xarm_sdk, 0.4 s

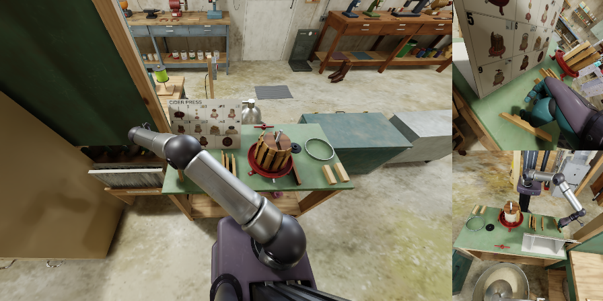R 515 412 81, 0 -1 -100, 36 -93 1, 9, tips 15 30 124, 15 63 125, 7 44 74, -10 40 66, -21 39 59. Base. Camera 16 155 772, 59 -2 -81, -3 -100 0
arm.set_servo_cartesian([515.2, 412.2, 81.0, 179.5, 0.3, 20.9])
arm.set_gripper_position(76)
arm.move_thumb(14.9, 30.1, 123.9)
arm.move_index(15.1, 63.5, 125.4)
arm.move_middle(6.6, 44.1, 74.3)
arm.move_ring(-9.7, 39.9, 65.7)
arm.move_little(-21.1, 39.0, 59.5)
base.move(0.0, 0.0, 0.0)

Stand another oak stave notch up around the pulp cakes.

arm.set_servo_cartesian([519.6, 439.7, 68.8, 179.9, 0.2, 20.8])
arm.set_gripper_position(77)
arm.move_thumb(15.1, 30.1, 123.9)
arm.move_index(14.8, 63.7, 125.3)
arm.move_middle(6.6, 44.0, 74.4)
arm.move_ring(-9.8, 39.8, 65.7)
arm.move_little(-20.9, 39.0, 59.6)
base.move(0.0, 0.1, 0.0)
